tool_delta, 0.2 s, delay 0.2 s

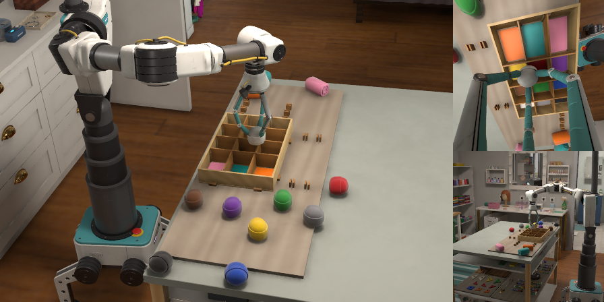R 45 1026 1628, 0 100 0, -57 0 82, 38, tips 0 -25 199, 22 12 199, -22 13 199. Base. Camera 1158, -2 56 83, 100 4 0

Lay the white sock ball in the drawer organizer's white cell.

R399551500500500443485t500509498i486493496m513493496 B500500500
